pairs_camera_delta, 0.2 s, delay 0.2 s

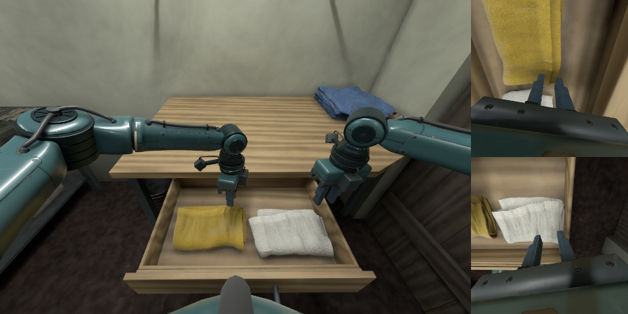R 231 108 460, -5 79 62, 98 -8 18, 29. L -12 128 545, -1 82 58, 22 -56 80, 22. Base. Head 0 38. Camera 1180, 0 -79 -62

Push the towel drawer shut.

R: position x=+0 y=+0 z=+0 rotation rx=+0.1 ry=+0.1 rz=+0.1 | L: position x=-12 y=-21 z=-32 rotation rx=+2.4 ry=+2.8 rz=+1.9 grip=+4
